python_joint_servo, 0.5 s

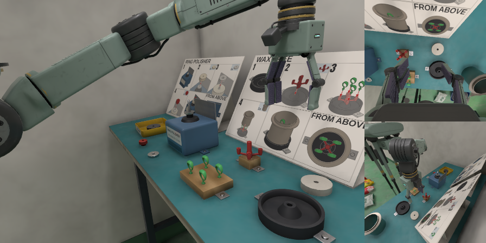R joints -3 112 87 66 70 102 121, 733 -319 187, -1 0 -100, -11 -99 0, 76. Torso joints 593. Camera 267 -550 305, 58 76 -29, 77 -62 -10
arm.servo_j([-0.061, 1.960, 1.516, 1.157, 1.220, 1.780, 2.104])
arm.gripper.move(0.076)
torso.move(0.593)

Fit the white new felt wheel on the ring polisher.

arm.servo_j([0.058, 1.820, 1.607, 1.136, 1.324, 1.645, 2.129])
